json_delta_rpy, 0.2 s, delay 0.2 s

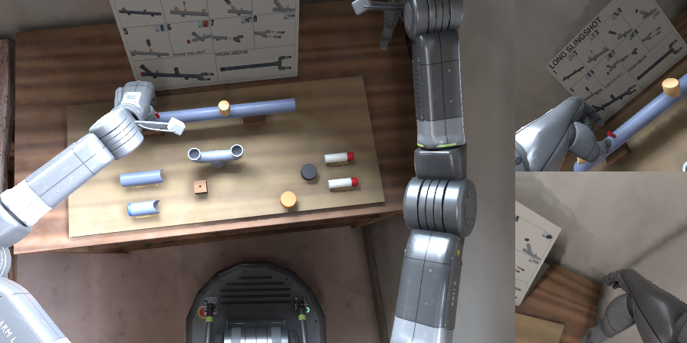R 740 -274 276, 5 -1 -100, 99 -11 5, 96, tips 15 -12 123, 21 106 124, 4 106 125, -13 107 122, -28 104 102. L 602 226 134, 6 1 -100, -100 -1 -6, 13, tips 15 -27 124, 15 -66 125, 6 -43 74, -10 -41 66, -21 -39 60. Base. Camera 267 -2 1019, 21 -1 -98, -2 -100 1

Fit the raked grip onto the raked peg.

{"left": {"grip": 0.15, "thumb": {"thumb_x": 0.2, "thumb_y": 1.7, "thumb_z": 1.0}, "index": {"index_x": 0.0, "index_y": -3.8, "index_z": 1.1}, "middle": {"middle_x": -0.3, "middle_y": 0.2, "middle_z": 2.3}}}
